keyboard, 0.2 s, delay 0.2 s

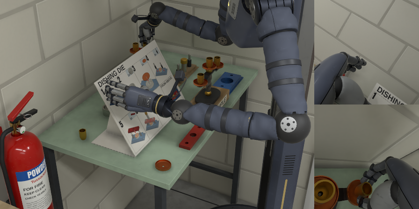R -66 847 1960, 0 100 0, -43 0 90, 23, tips 15 27 124, 24 66 125, 6 65 125, -9 40 60, -21 40 55. L -108 686 1261, -42 18 89, 88 32 35, 96, tips 15 12 123, 21 -106 124, 4 -106 125, -13 -107 122, -28 -104 102. Base. Camera 989, -1 51 86, 100 2 0

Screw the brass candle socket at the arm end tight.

R> z6
